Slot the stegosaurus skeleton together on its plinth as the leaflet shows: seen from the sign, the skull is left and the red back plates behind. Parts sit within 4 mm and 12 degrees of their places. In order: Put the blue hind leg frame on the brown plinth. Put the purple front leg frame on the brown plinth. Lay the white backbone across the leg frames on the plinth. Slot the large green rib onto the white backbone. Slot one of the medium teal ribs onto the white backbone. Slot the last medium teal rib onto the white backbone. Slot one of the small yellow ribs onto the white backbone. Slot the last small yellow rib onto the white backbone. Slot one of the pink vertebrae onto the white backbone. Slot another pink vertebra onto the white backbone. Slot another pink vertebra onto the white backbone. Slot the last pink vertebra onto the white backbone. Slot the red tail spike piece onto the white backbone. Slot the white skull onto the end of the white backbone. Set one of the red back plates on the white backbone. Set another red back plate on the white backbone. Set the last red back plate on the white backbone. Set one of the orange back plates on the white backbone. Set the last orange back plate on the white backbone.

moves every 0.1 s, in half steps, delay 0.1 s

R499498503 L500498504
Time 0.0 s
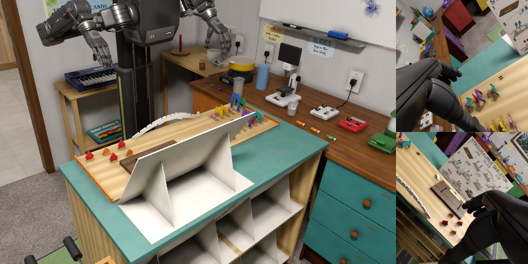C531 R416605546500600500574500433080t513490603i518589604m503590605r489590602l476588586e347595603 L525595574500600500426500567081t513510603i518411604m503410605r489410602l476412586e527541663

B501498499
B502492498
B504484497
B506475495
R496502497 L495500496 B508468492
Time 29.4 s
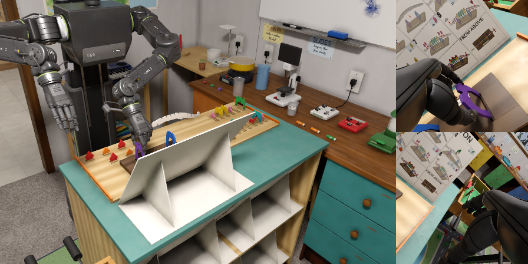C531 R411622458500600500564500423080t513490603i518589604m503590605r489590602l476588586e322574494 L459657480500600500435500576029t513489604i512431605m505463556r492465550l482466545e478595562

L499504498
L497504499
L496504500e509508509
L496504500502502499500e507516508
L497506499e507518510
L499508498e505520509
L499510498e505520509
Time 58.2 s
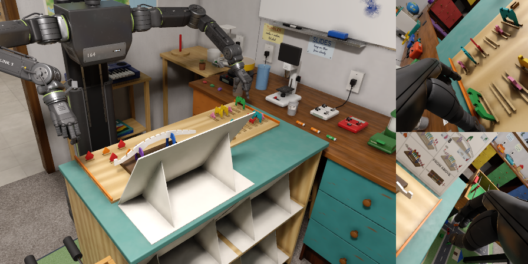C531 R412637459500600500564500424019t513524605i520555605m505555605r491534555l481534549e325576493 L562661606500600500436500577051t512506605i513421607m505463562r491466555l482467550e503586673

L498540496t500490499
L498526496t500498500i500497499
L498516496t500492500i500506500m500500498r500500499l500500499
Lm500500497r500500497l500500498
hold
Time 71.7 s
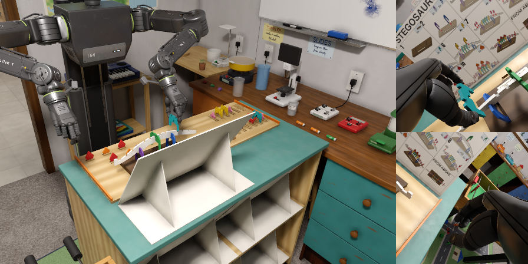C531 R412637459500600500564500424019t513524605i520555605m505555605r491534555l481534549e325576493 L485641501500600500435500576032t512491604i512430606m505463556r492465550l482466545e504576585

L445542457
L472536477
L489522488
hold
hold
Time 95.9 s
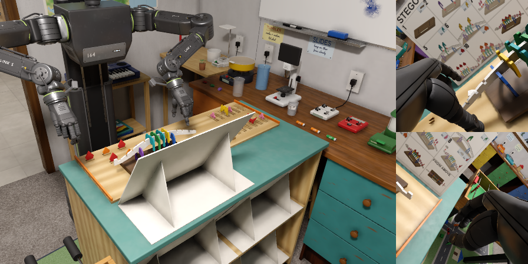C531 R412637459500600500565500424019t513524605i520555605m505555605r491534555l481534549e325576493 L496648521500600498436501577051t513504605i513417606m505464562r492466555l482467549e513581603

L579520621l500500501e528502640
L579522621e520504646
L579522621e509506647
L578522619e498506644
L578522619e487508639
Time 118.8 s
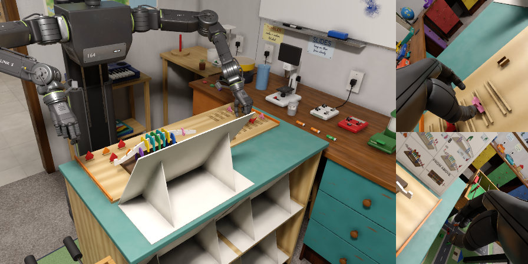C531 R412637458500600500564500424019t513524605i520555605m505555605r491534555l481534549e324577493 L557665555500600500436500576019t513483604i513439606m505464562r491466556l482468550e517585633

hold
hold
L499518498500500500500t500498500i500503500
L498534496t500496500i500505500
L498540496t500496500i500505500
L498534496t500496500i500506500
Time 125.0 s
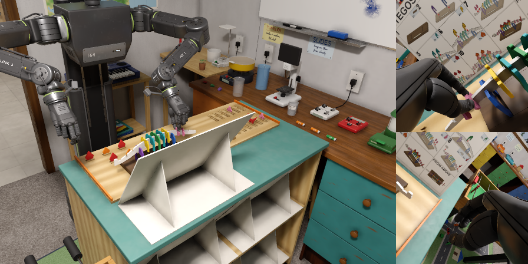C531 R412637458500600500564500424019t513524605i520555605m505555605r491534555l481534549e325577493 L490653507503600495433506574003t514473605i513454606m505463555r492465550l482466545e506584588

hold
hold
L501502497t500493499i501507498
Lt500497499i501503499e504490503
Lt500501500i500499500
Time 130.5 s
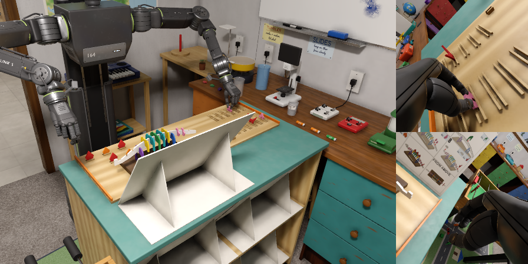C531 R412637459500600500564500424019t513524605i520555605m505555605r491534555l481534549e325577492 L548671594500600499436501576001t513471604i513452606m506464559r492466553l483467548e506587667

hold
L498496496
L497486495
L491464487m500499499r500499499l500499499
L481442474
L461430448
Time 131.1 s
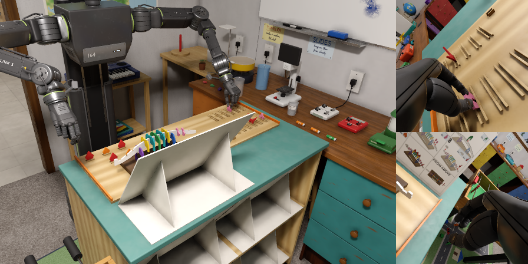C531 R412637459500600500564500424019t513524605i520555605m505555605r491534555l481534549e325577493 L548669594500600499435501576001t513471604i513452606m506463557r492466550l482467546e506586668

L443430424
L428438405
L422448394
L418456390
L415462389
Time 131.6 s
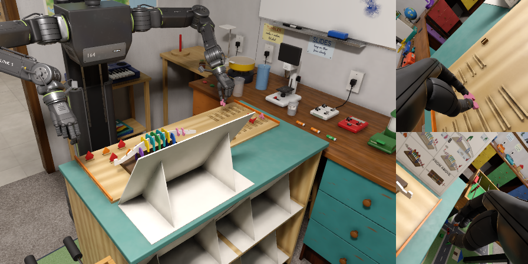C531 R412637458500600500564500424019t513524605i520555605m505555605r491534555l481534549e325577492 L535655578501600500435501576001t513471604i513452606m506463556r492465550l482466545e509584662

L414466387
L413468386e536486403
L413470386e531482393
L411472387
L411474387
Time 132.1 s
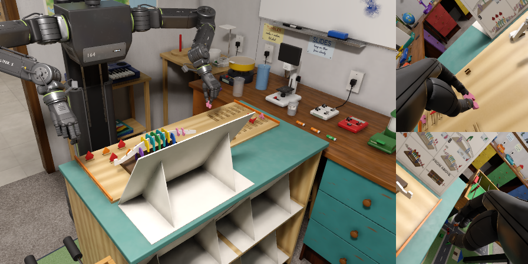C531 R412637458500600500564500424019t513524605i520555605m505555605r491534555l481534549e325576492 L518648555500600500435500576001t513471604i513452606m506463556r492465550l482466545e516582641

L411476387
L412478384e500490370
L412478384e491488371
L412480384e480486366
L410480385e471486370
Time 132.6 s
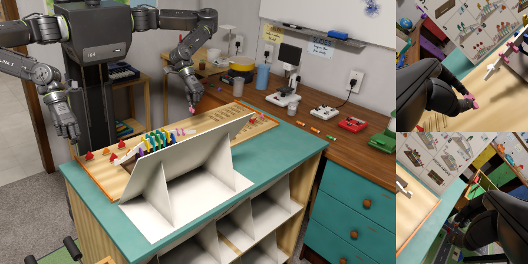C531 R412637458500600500564500424019t513524605i520555605m505555605r491534555l481534549e325576492 L500643533500600500435500576001t513471604i513452606m506463556r492465550l482466545e516579613

L411482387500500500500e460474372
L411484387e447466372
L412486384e435456376
L412488384e426470381
L412490384e422486390
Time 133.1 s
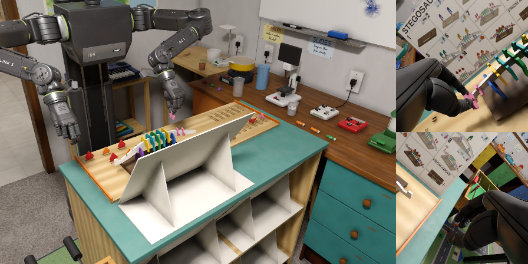C531 R412637458500600500564500424019t513524605i520555605m505555605r491534555l481534549e325576492 L483639513500600500435500576001t513471604i513452606m506463556r492465550l482466545e507575591

L413494386e417502397
L411500387
L413508386
L415524389t500494498e406560419
L422542399e406582431
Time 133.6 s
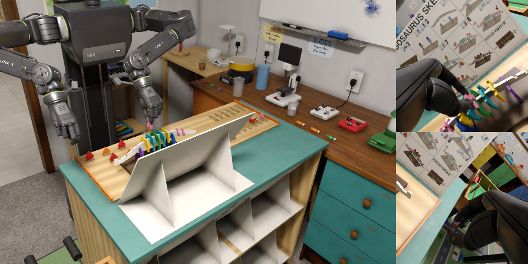C531 R412637458500600500564500424019t513524605i520555605m505555605r491534555l481534549e325576492 L463638488500600501435500576001t513471604i513452606m506463556r492465550l482466545e484577565

L443558424e428590455
L464564451e451582477
L484550475e478556494
hold
hold
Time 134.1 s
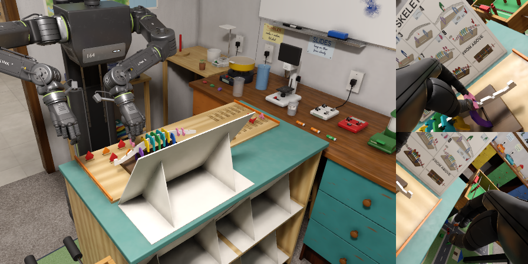C531 R412637458500600500564500424019t513524605i520555605m505555605r491534555l481534549e325577492 L453647476500600501435499576002t512472604i513452606m506463556r492465550l482466545e473590559

hold
hold
hold
L501504497500498500500
hold
L501506497495494496500e505510504
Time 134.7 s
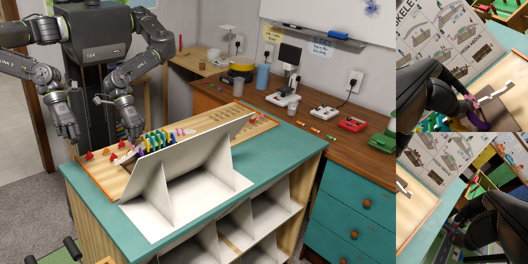C531 R412637458500600500564500424019t513524605i520555605m505555605r491534555l481534549e325577492 L454649476500600500435500576002t512472604i513452606m506463556r492465550l482466545e473592559

L498508496492490493500e500522504
L498512496492492493500
L499516498
L501518497
L501518497
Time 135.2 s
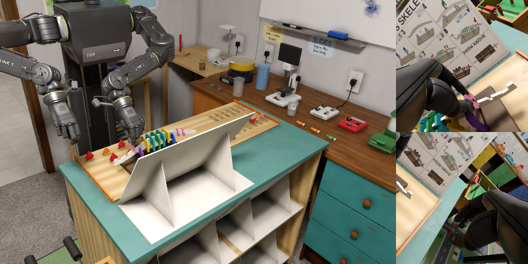C531 R412637458500600500565500424019t513524605i520555605m505555605r491534555l481534549e325576492 L453650476503600496432505573002t512472604i513452606m506463556r492465550l482466545e472595560

L500518496
L500518496
L500518496
L501516497
L501516497
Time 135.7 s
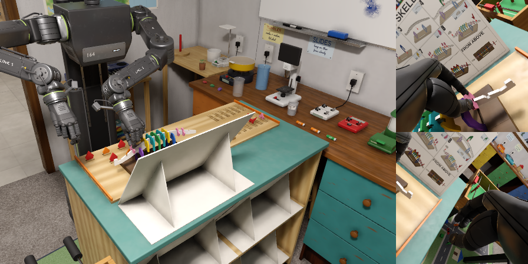C531 R412637458500600500565500424019t513524605i520555605m505555605r491534555l481534549e325576492 L454653476504600496432506573002t512472604i513452606m506463556r492465550l482466545e472597560

L501516497
L501514497
hold
hold
hold
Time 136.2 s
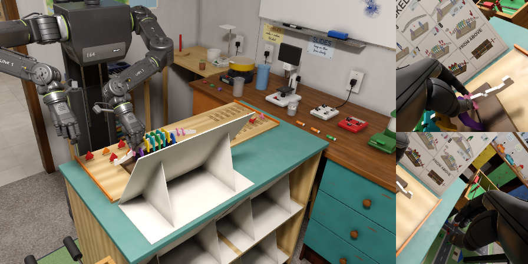C531 R412637458500600500564500424019t513524605i520555605m505555605r491534555l481534549e325576492 L454655476504600495432506573002t512472604i513452606m506463556r492465550l482466545e471598560

hold
hold
Lt502494499
L500504496
hold
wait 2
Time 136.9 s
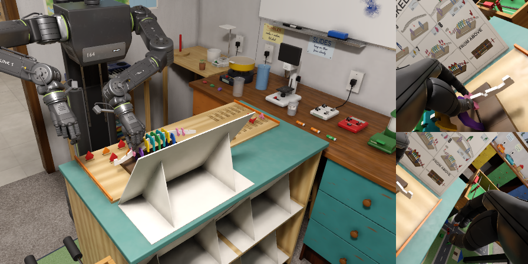C531 R412637459500600500564500424019t513524605i520555605m505555605r491534555l481534549e325576492 L454655476504600495432506573002t513472605i513453606m506463556r492465550l482466545e471598560

Lt500497499i500503499
L501502497t500500499i500501500
Lt500501500i500499500
Lt500502500i500498500
Lt500502500
L501498497t500503500i499497500
L502478499t500507500i499491500m500500502r500500502l500500501
L509454504t500509500i499488500m500501504l500501503
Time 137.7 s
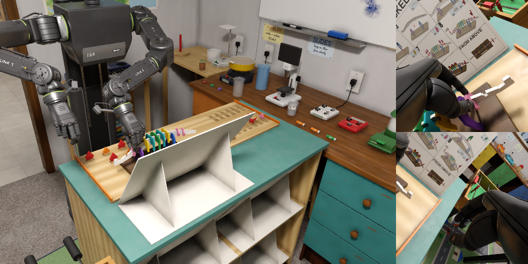C531 R412637458500600500564500424019t513524605i520555605m505555605r491534555l481534549e325576492 L454655476504600495432506573007t513476605i513449606m506463556r492465550l482466545e472598560

L533440523t500506500l500501503e558458523
L561440545t500502500m500501503r500500502l500501503e586436542
L586454567m500500502e601420557
L602468579503500501500i500500499m500500502r500500502e606428574
L608482587504500503500l501500501
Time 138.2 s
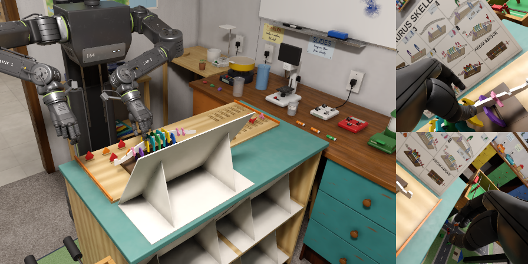C531 R412637458500600500564500424019t513524605i520555605m505555605r491534555l481534549e325576492 L464644483504600494432507573019t513482605i512438606m506464561r492466553l482468549e487586567

L612492589r500500502
L613500591504502503500
L613504591r500501501
L613510591
L613512591
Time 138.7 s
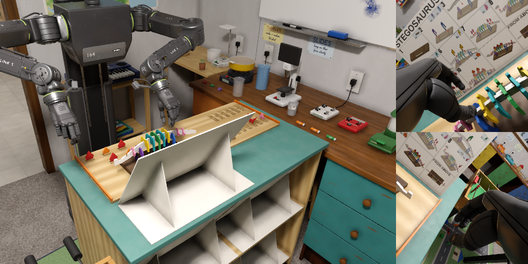C531 R412637458500600500565500424019t513524605i520555605m505555605r491534555l481534549e325576492 L487642502503600496433505574019t513482605i512439605m506464562r492466555l483468550e506583588

L612514589503500501500
L612516589504500503500e546498618
L612518589e537494614
L612518589503502501500
L611520588503502501500
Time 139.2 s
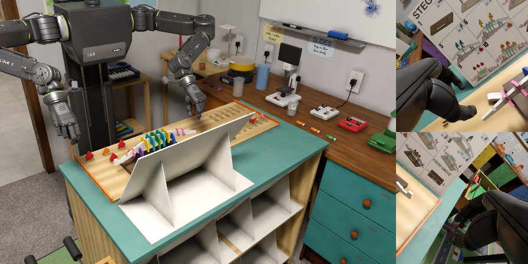C531 R412637459500600500565500424019t513524605i520555605m505555605r491534555l481534549e325576493 L510645520502600497433504574019t513482605i512439605m506464562r492466555l483468550e515583610

L611520588
L612524589503500501500
L612524589e504500591
L611526588503500501500
L611526588
